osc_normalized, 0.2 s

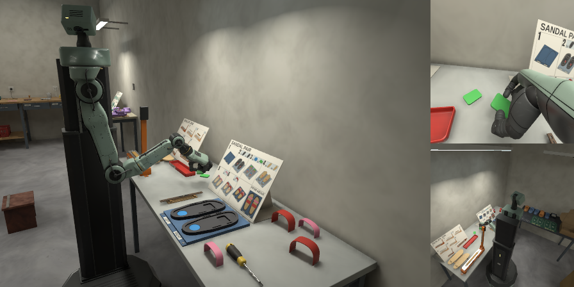R 110 539 71, -30 16 -94, 46 89 0, 20, tips 22 29 129, 23 83 130, 8 53 78, -13 50 69. Base. Camera 1456 -144 644, -84 48 -26, 50 87 1

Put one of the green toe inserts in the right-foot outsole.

[0.199, -0.109, 0.047, 0.061, 0.127, 0.103, 0.90, 0.000, 0.000, 0.000, 0.000, 0.000, 0.000, 0.000, 0.000, 0.000, 0.000, 0.000, 0.000, 0.000, 0.000, 0.000]
